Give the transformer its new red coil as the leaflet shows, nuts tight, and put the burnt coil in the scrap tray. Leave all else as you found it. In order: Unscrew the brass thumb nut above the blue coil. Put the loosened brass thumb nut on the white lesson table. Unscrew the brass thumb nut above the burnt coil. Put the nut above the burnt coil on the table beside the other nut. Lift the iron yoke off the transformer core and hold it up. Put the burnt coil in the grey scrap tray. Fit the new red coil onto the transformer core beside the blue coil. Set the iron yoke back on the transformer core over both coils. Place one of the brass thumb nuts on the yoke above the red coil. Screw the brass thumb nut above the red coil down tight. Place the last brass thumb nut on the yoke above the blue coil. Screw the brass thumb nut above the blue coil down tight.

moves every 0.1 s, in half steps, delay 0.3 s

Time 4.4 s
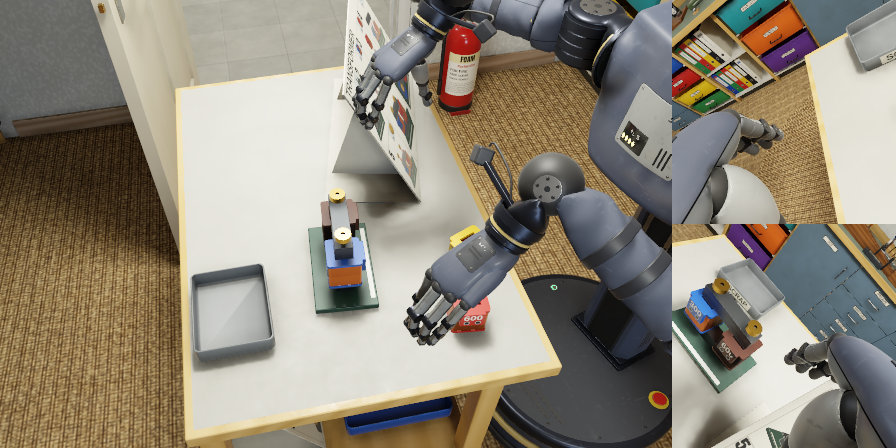C548 R522663458500600500411500455096t515488623i521606624m504606625r487607622l472604602e541649543 L533675367500600500589500546096t515512623i521394624m504394625r487393622l472396602e613657330

hold
R500496500 L500496500
R500488500e500488500 L500488500e500488500
R500478500e500476500 L500478500e500478500
R502468501e502466501 L502468501e503466499
R502460501e500464500 L502460501e500462500
R500452500e497462497 L500452500e497460501
R500454500e499458497 L500454500e497458501
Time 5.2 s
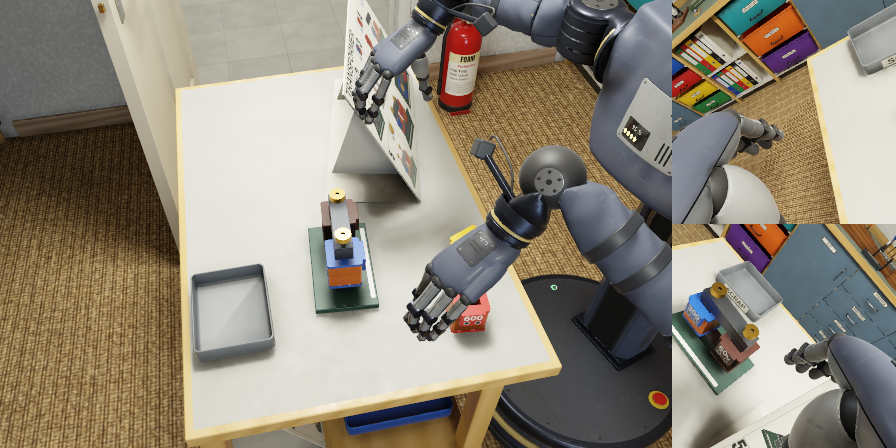C548 R521660458500600500411500455096t515488623i521606624m504606625r487607622l472604602e541647543 L533672367500600500589500546096t515512623i521394624m504394625r487393622l472396602e612655330

R500466500e500464500 L500464500e500464500
R500464500e500464500 L500464500e500464500
R500462500e500462500 L500462500e500462500
R500460500e500462500 L500462500e500462500
R502462501e500464500 L500462500e500464500
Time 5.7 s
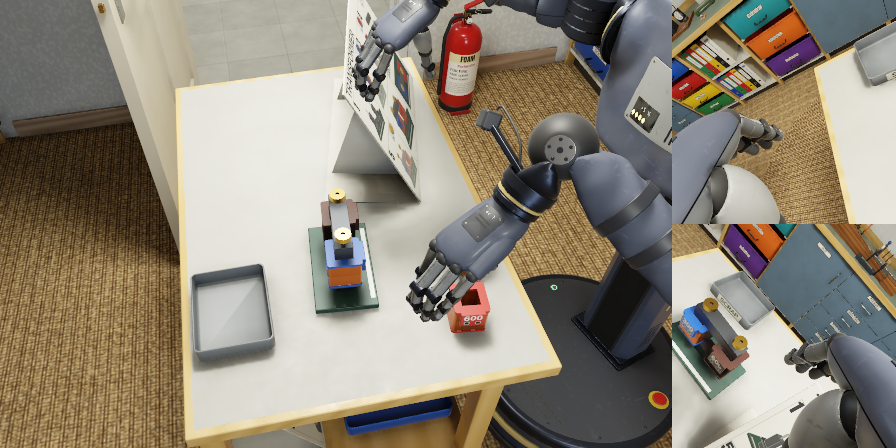C548 R522648458500600500411500455096t515488623i521606624m504606625r487607622l472604602e541636542 L533660367500600500589500546096t515512623i521394624m504394625r487393622l472396602e612644330

R502464501e500464500 L500464500e500464500
R500462500e500462500 L502462501e500462500
R500464500e500462500 L502464501e503464499
R500460500e500460500 L501460498e500460500
R500458500e500458500 L501458498e500458500
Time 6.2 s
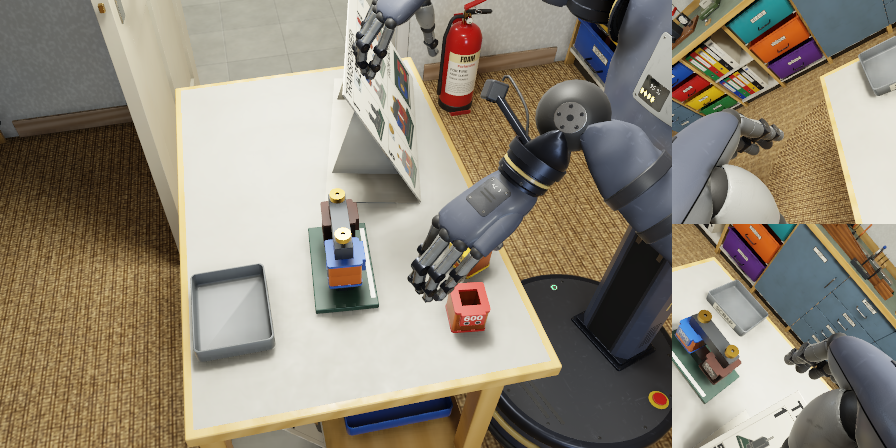C548 R522638458500600500411500455096t515488623i521606624m504606625r487607622l472604602e541626542 L533650368500600500589500546096t515512623i521394624m504394625r487393622l472396602e612633330

R500458500e500458500 L500458500e500458500
R501456498e500456500 L500456500e500456500
R501464498e500462500 L500464500e500464500
R500468500e500466500 L500468500e500468500
R500462500e500462500 L500462500e500462500
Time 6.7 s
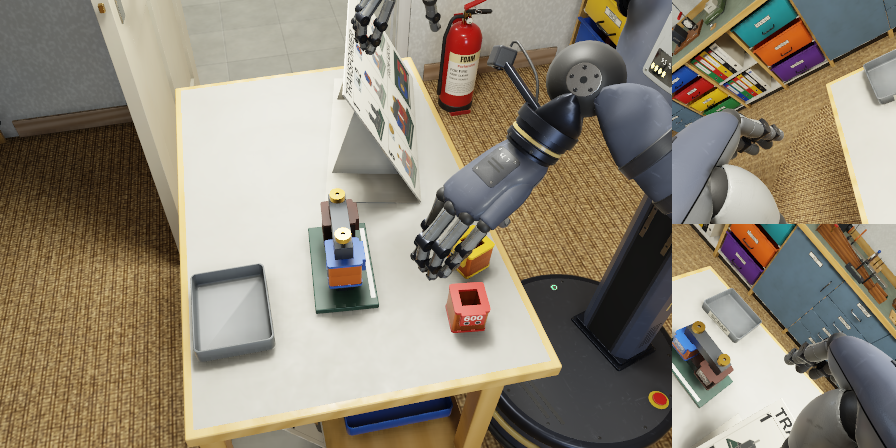C548 R521626458500600500411500455096t515488623i521606624m504606625r487607622l472604602e541615542 L533638367500600500589500546096t515512623i521394624m504394625r487393622l472396602e612622330

R502458501e500460500 L500460500e500458500
R502464501e501464503 L502464501e503464499
R500476500e503468505 L502474501e503470499
R500486500e503480505 L500486500e503482499
hold
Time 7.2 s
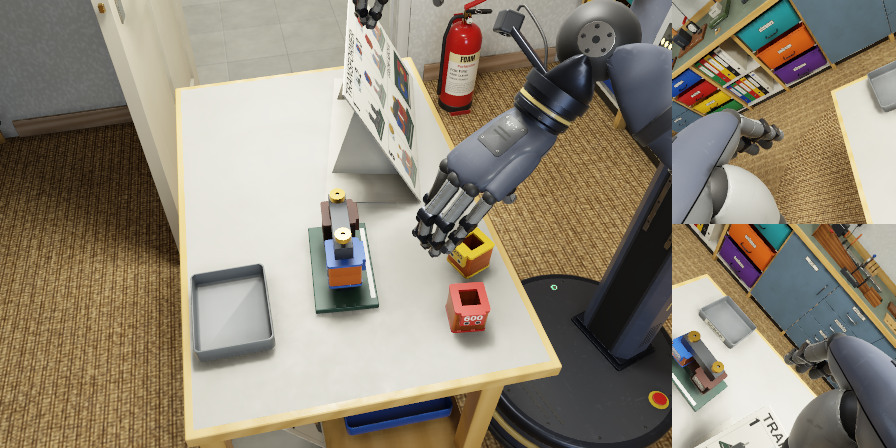C548 R522616458500600500411500455096t515488623i521606624m504606625r487607622l472604602e541604542 L533628367500600500589500546096t515512623i521394624m504394625r487393622l472396602e612611330

hold
hold
hold
hold
B501500496
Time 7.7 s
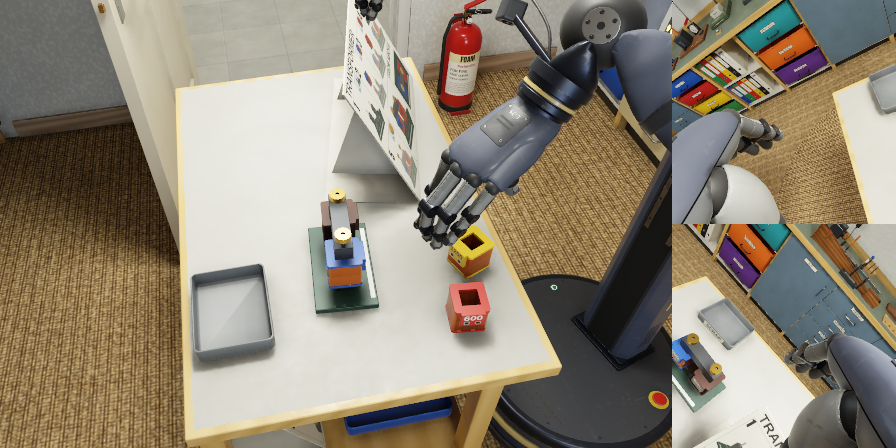C548 R522613458500600500411500455096t515488623i521606624m504606625r487607622l472604602e541599543 L533626367500600500589500546096t515512623i521394624m504394625r487393622l472396602e613607330

B506500484
B514500467
R495502503 L493502502 B520499452
R491504504 B523499441
L492502506 B525499438
R501500504 B524499441
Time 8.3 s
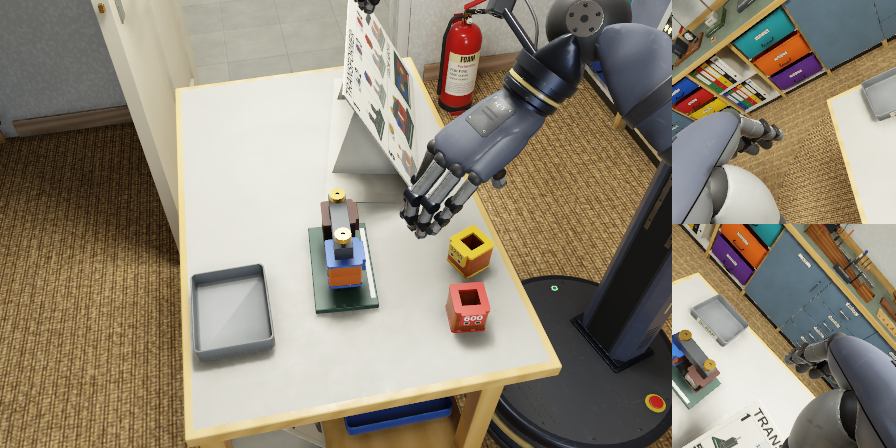C548 R521613461500600500409500458096t515488623i521606624m504606625r487607622l472604602e543599547 L530625370500600500590500543096t515512623i521394624m504394625r487393622l472396602e604607330

B521499448
L506498496 B515499462
B508500481
R504498496 L506498494
R504496494
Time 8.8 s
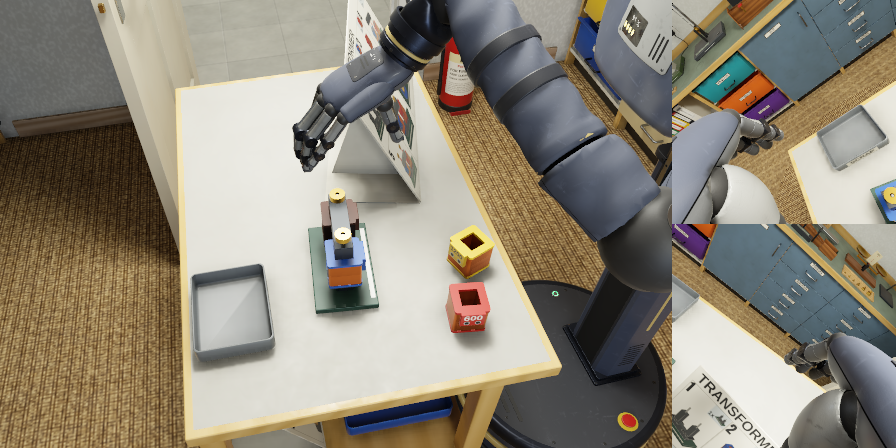C548 R512614486500600500402500478096t515488623i521606624m504606625r487607622l472604602e554599564 L501626395500600500598500522096t515512623i521394624m504394625r487393622l472396602e566607339

hold
hold
hold
hold
hold
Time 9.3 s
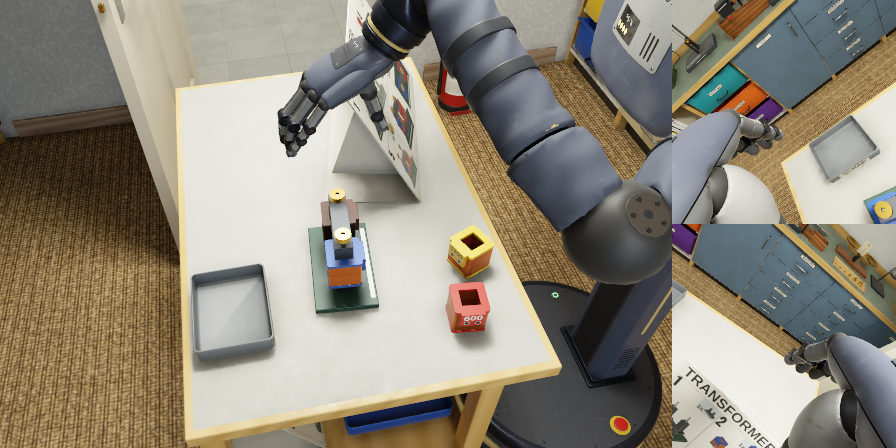C548 R512613491500600500401500483096t515488623i521606624m504606625r487607622l472604602e556599566 L497625401500600500599500517096t515512623i521394624m504394625r487393622l472396602e560607341

hold
hold
Rr500498500
Ri501500500m501500500r500475500l501490505
Ri502500500m502500500r501445484l504460505
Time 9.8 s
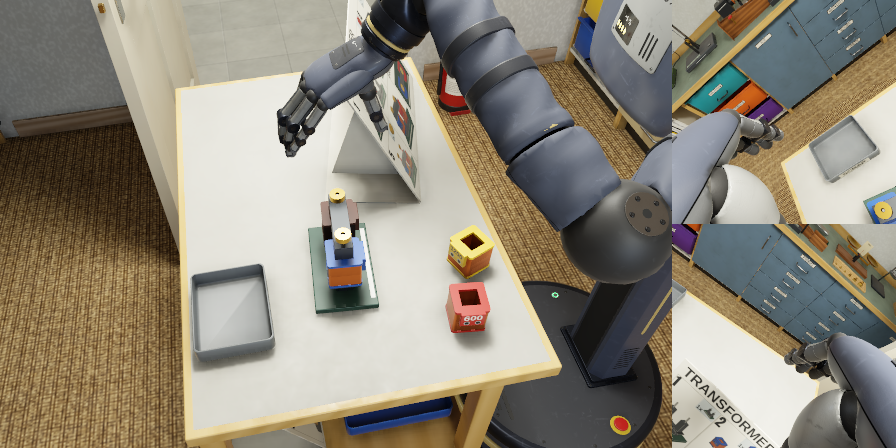C548 R512613491500600500401500483096t515488623i521606624m504606625r487607622l472604602e556599566 L496626401500600500599500517096t515512623i521394624m504394625r487393622l472396602e560607341

Ri502500500r502441458l507438483
Rr502463446l506449456
Rr501488463l503477457
Rl500498474
Rr500501497l500500494
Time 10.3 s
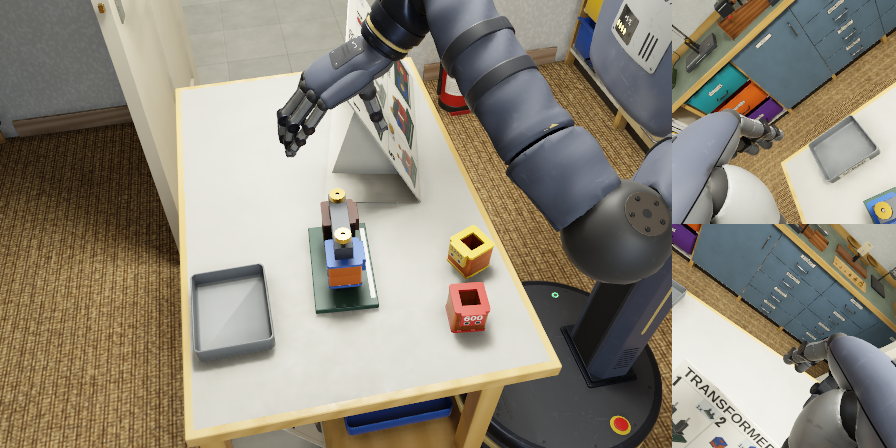C548 R512613491500600500401500483096t515488623i523605624m506606625r488551604l476561606e556599566 L496626401500600500599500517096t515512623i521394624m504394625r487393622l472396602e560607341

Rr501501499l501500498
Rl501500498 Lr500502501
Rr500500499 Li501500500m501500500r500525500l501510505
Li502500500m502500500r501555484l504540505
Li502500500r502559458l507562483
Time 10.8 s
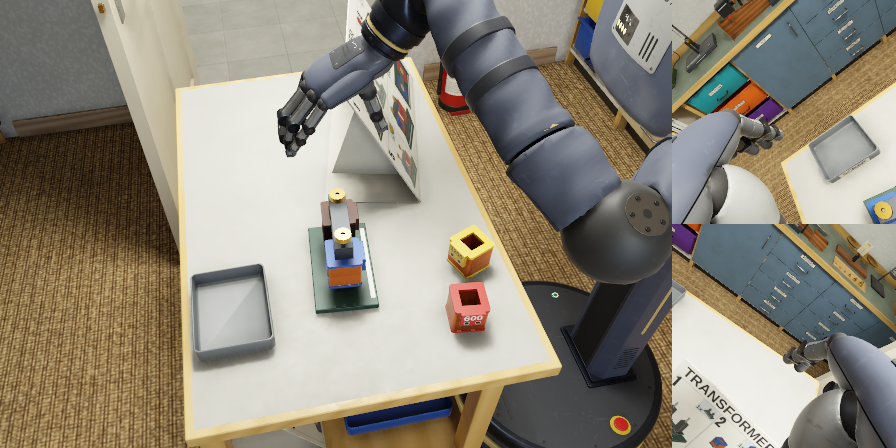C548 R512613491500600500401500483096t515488623i523606624m506606625r490540567l479538562e556599566 L496626401500600500599500517096t515512623i521394624m504394625r487393622l472396602e560607341

Lr502537446l506551456
Lr501512463l503523457
Lr501501485l500502474
Lr500499497l500500494
R500502496t500505501i500492501m500495500 L496500496t500495501i501508501m500505500r500500498l500499496
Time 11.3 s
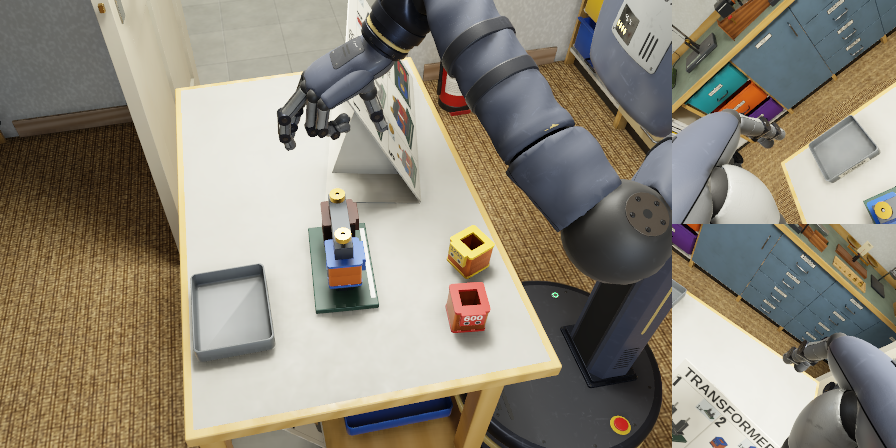C548 R512613491500600500401500483096t515488623i523606624m506606625r490540566l479538560e556599566 L496625401500600500599500517096t515512623i523394624m506394625r490460574l479462575e560607341

R496514480500502500500t500512501i500485501m500488500 L478500484t500488501m500512500r500500499
R494530458500504500500t500512501i501486501m500488500 L458500468t500492501i500507500
R489544436500506500500t500513500i501489500m500488500 L436500449t500494500i500504500m500505500
R485552422500506500500t500512500i500489500m500488500 L421500437t500495501i500504501m500502500
R485558416500506500500t500513500i500489500m500488500 L417502435t500486501i500507501m500506500r500500497l501500498
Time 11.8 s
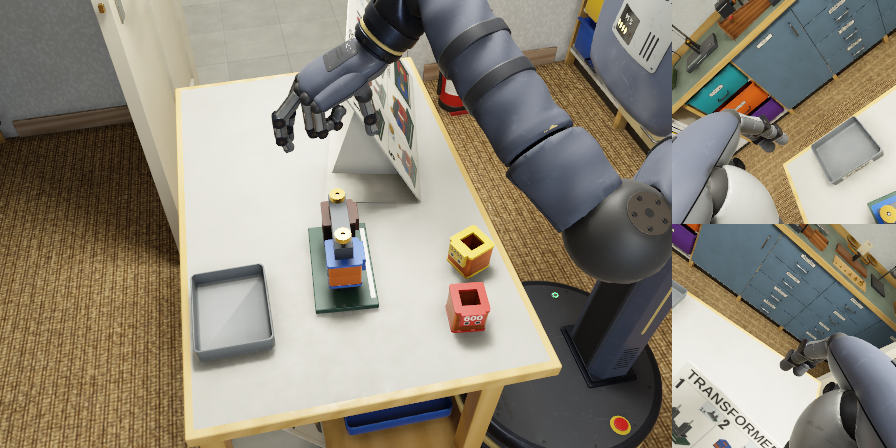C548 R512615488500600500401500484085t515496624i523594626m506598625r490540566l479538560e554600565 L493625399500600500599500517087t515504624i524402625m506402625r490460566l478461560e560607341

R487558416500508500500t500513500i500490500m501488500 L423500439t499500500i500501500m500501500r501500500l501500500
R489558418500508500500t500504500i500495500m501495500 L440498453t500504499r500500501
R489558418500506502500t500503500i500497500m500495500e457520428 L460500470
R487558418500506502500t500498500m500499500 L480500484
R487558416500508502500t500510499i499493499m500494499r500500499l500501499 Li500499500
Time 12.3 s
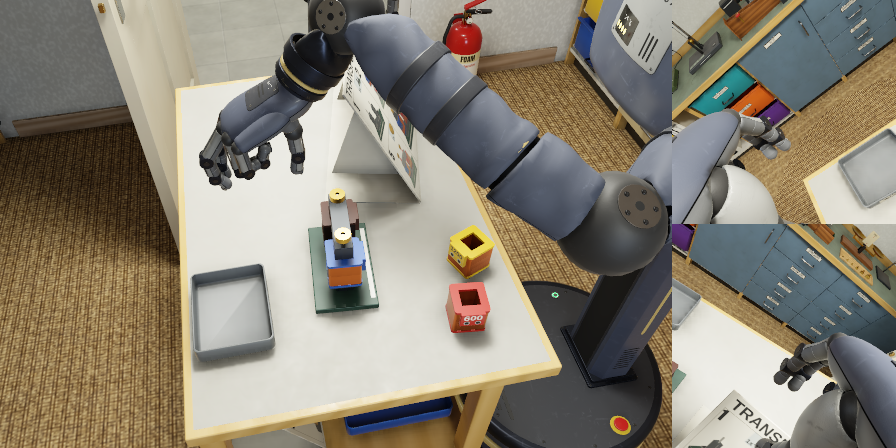C548 R508630467501600500400501491048t515515624i524577626m506579625r490540566l479538560e540605548 L473625382501600500599499517073t515496625i524408626m506408625r491460565l479461559e559606343

R489560416500508500500t500503500i500499500m500498500r500500501l500501500
R487558418498508500500t501511499i500495499m500494499r500500499l500500499
R487558418498506502500t500498500i500503500m500501500r500500501l500500501
R487556418500506502500i500503500e487522418
R487556418500508500500e491520416
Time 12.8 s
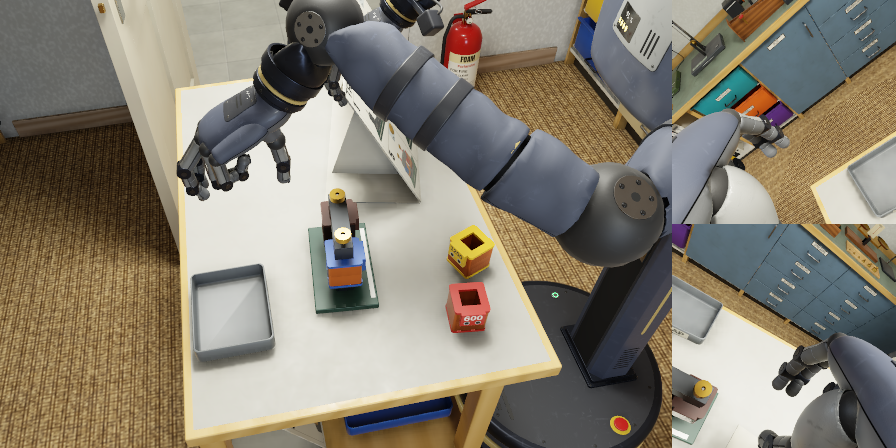C548 R504647443501600501400501498038t515520624i523573625m506575625r490540566l479539559e529612526 L469626379500600500599500517080t515501624i524406626m506406625r490460566l479461559e558605344

R487556418500508500500e497522416
R487556418498506502500l500500499
R489552426498506502500
R490540444
R494526462500504500500
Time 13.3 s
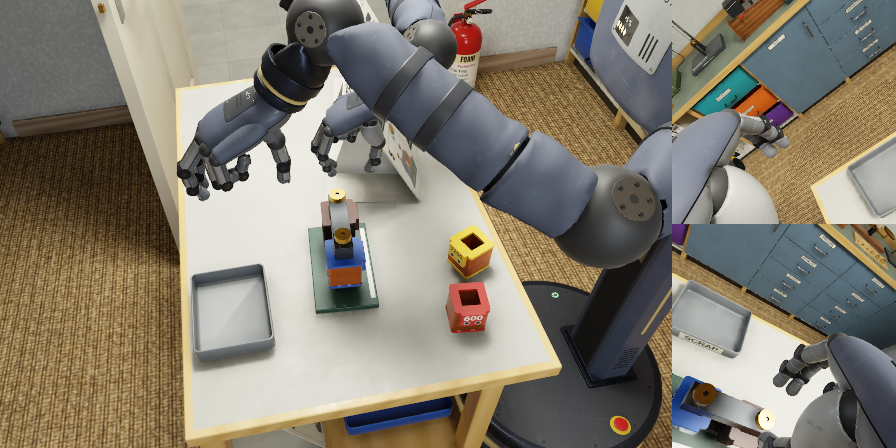C548 R500663420500600501400500505042t515519624i524575625m507575625r490540566l478539560e526619502 L469626379500600500599500517080t515501624i524406626m506406625r490460566l479461559e558606344

R496514482
Rl501500500
hold
hold
hold
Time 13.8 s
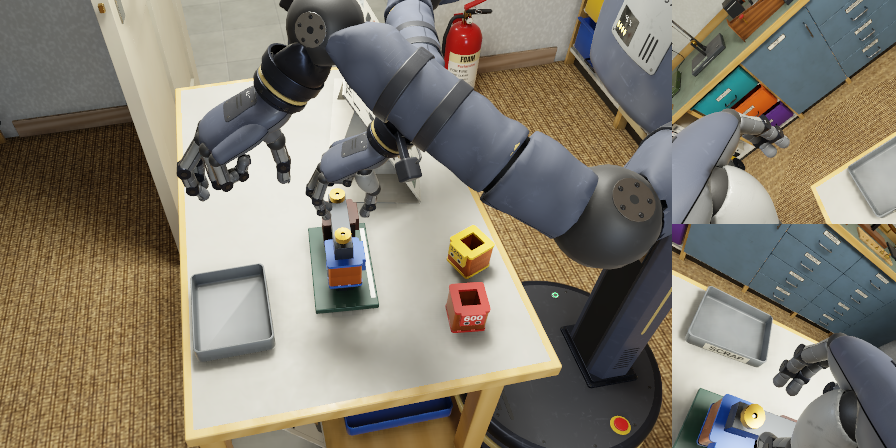C548 R499671409500600501400500508042t515519624i524575625m507575625r490540566l478539559e529624488 L469626379500600500599500517080t515501624i524406626m506406625r490460566l479461559e558606344

R500502500
R498520502
R494540504500502500500
R494550502
R498550500t500504500i500496500m500497500e506516498
R502542500t500511500i500488500m500489500e506514500
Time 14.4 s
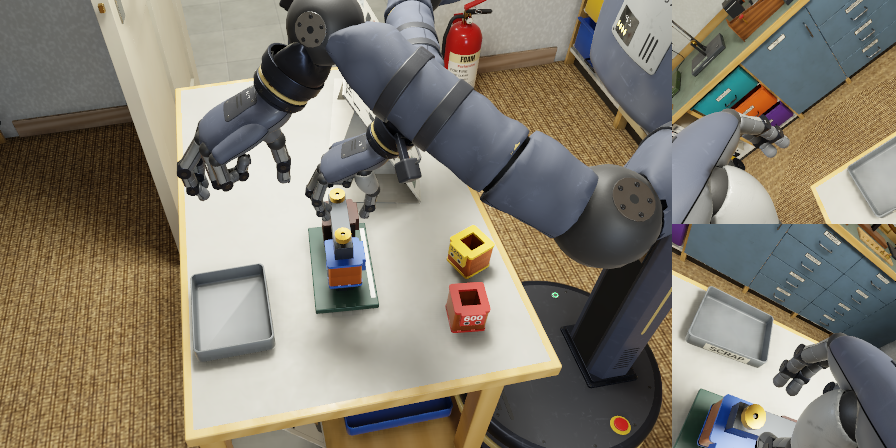C548 R498673409500600500400500508042t515519624i524575625m507575625r490540566l479539559e529625488 L469626379500600500599500517080t515501624i524406626m506406625r490460566l479461559e558606344

R502532500t500511500m500489500
R500518500t500510500i500489500m500488500
Rt500502500i500495500m500498500
Rt500502499i500498499m500498499
Rt501515495i499494497m499493496r500500497l500500498
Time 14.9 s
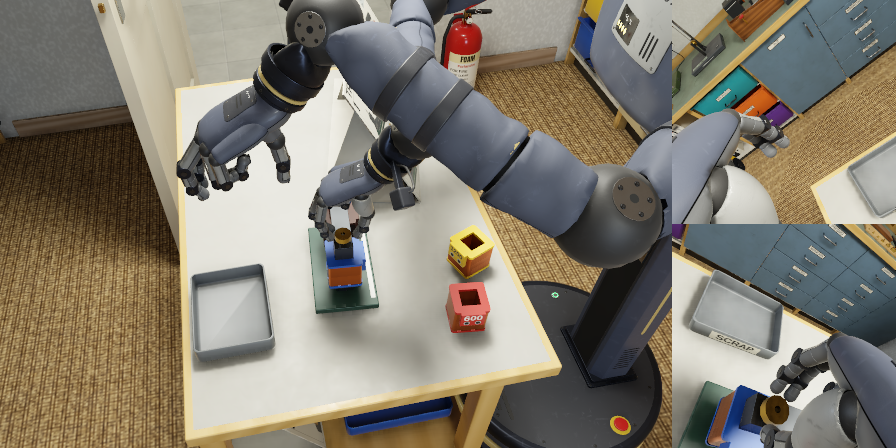C548 R498685409500600500400500509024t515527624i524566625m507567625r490540566l479539559e531630488 L469626379500600500599500517080t515501624i524406626m506406625r490460566l479461559e558606344

Rt503526490i498488495m499488494
Rt503528489i498486495m499486494r500500497l501500497
R502498502500492500500r500500497
R500498502500454500500r500500497l501501498
R500500500500412500500t502527489i497486495m500486494r500500497l500500498e485480576
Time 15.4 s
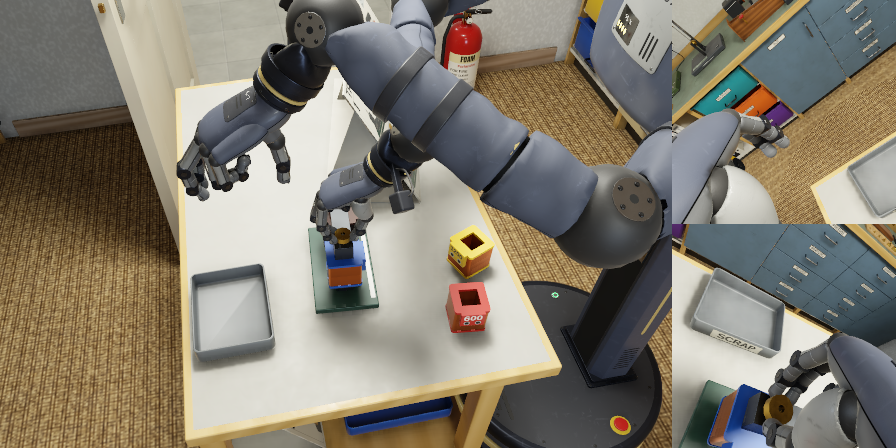C548 R498686409500600500400500509017t516531623i524562625m506564624r490540564l479539558e531630488 L469626379500600500599500517080t515501624i524406626m506406625r490460566l479461559e558606344

R500500502498394500500r500500497l500500498
R500500502498392500500
R502500500500404500500r500501497l500501498e492462548
R502500500500420500500
R500500500498428498500
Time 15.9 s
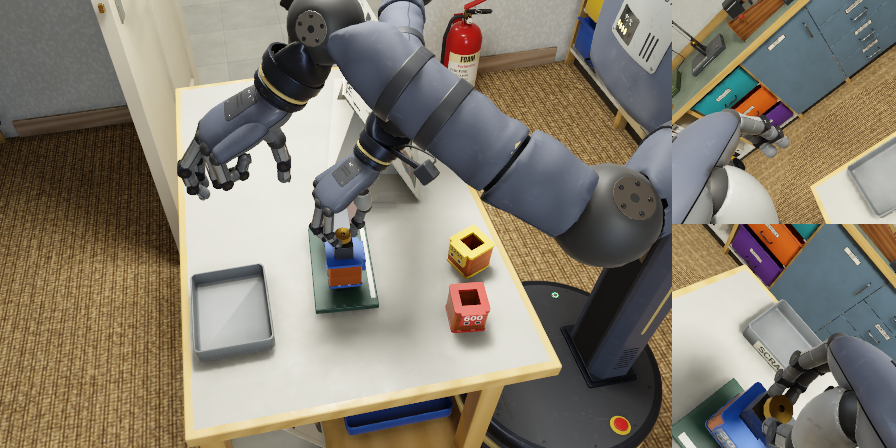C548 R498686409500600501410500456017t516531624i524562625m507564624r490540560l479540554e529627500 L469625379500600500599500517080t515501624i524406626m506406625r490460566l479461559e558606344

R500500500498432498500r500501499l500501499
R500500500500434500500
R500500500500432500500
R500500498500428500500r499501499l500501499
R500500498500422500500
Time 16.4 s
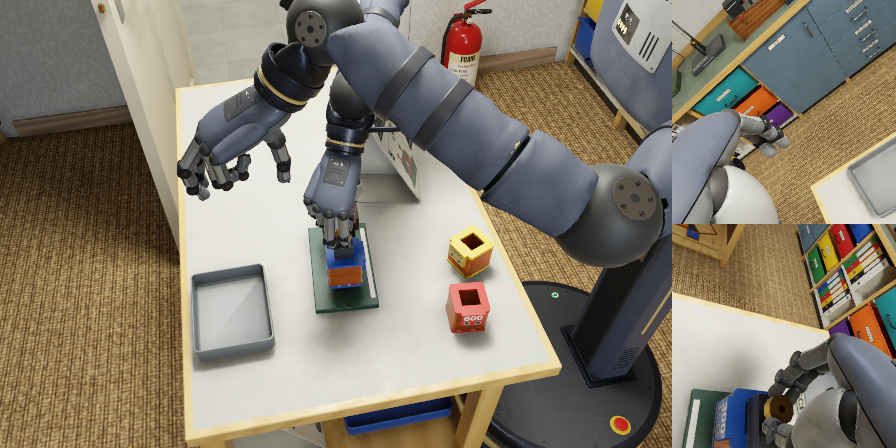C548 R498686410500600501473501404017t516531624i524562625m507564624r490541557l478541552e527621507 L469626379500600500599500517080t515501624i524406626m506406625r490460566l479461559e558606344

R500500498498422500500
R500500498498448500500
hold
R502500498
hold
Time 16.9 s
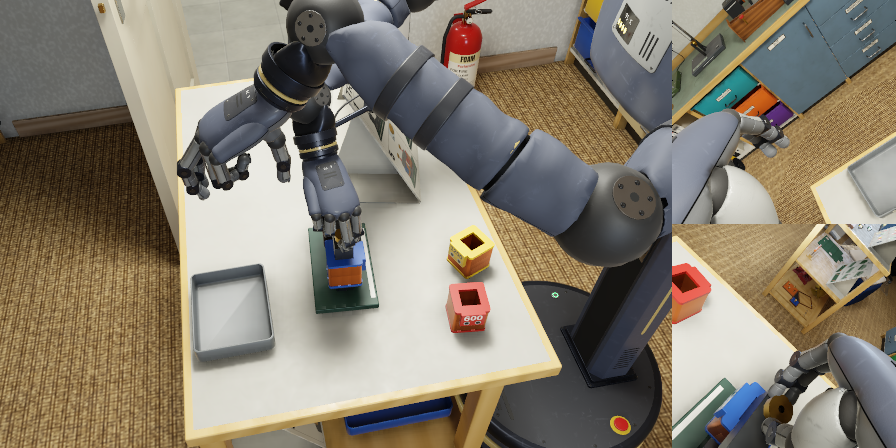C548 R497686410500600500539500408017t517531624i524562625m507563624r490542556l478542551e529626496 L469626379500600500599500517080t515501624i524406626m506406625r490460566l479461559e558606344

Rt500523492i498490497m499490496
Rt500509498i499496499m500496499
R500498498t500499500i500501500m500501500
R498498502t500498500i500502500m500502500
R498496508t500498500i500503500m500503500
R508496516t500497500i500504500m500504500
